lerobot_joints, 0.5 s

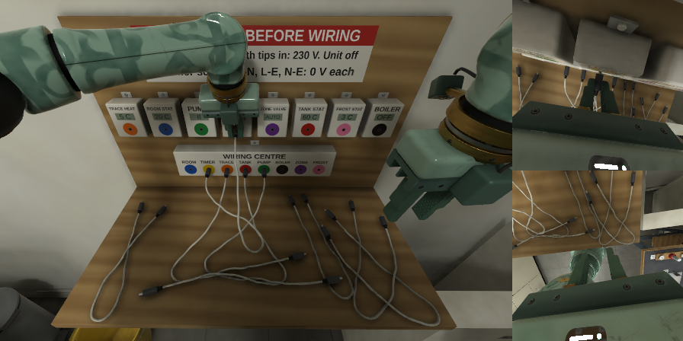R joints 135 55 -99 133 -101 109 -143, 342 -206 366, 14 2 -99, 8 -100 -1, 32. L joints 115 14 -98 75 117 -95 90, 602 47 342, 39 -2 -92, 0 -100 2, 13. Torso joints 345. Base. Head 0 39. Camera 147 0 593, 78 0 -63, 0 -100 0
{"right_j1.pos": 134.9, "right_j2.pos": 55.4, "right_j3.pos": -99.1, "right_j4.pos": 132.8, "right_j5.pos": -101.4, "right_j6.pos": 108.7, "right_j7.pos": -143.4, "right_grip.pos": 29, "left_j1.pos": 114.8, "left_j2.pos": 13.8, "left_j3.pos": -98.0, "left_j4.pos": 75.1, "left_j5.pos": 117.2, "left_j6.pos": -94.7, "left_j7.pos": 90.5, "left_grip.pos": 11, "t1.pos": 345.0, "forward.pos": 0.0, "left.pos": 0.0, "turn_left.pos": 0.0, "pan.pos": -0.1, "tilt.pos": 39.0}

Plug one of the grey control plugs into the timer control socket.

{"right_j1.pos": 134.6, "right_j2.pos": 55.3, "right_j3.pos": -99.4, "right_j4.pos": 132.2, "right_j5.pos": -101.6, "right_j6.pos": 108.5, "right_j7.pos": -143.8, "right_grip.pos": 29, "left_j1.pos": 113.6, "left_j2.pos": 12.3, "left_j3.pos": -97.5, "left_j4.pos": 70.7, "left_j5.pos": 116.1, "left_j6.pos": -94.2, "left_j7.pos": 87.6, "left_grip.pos": 0, "t1.pos": 344.9, "forward.pos": -0.4, "left.pos": 0.0, "turn_left.pos": 0.0, "pan.pos": 0.1, "tilt.pos": 39.0}
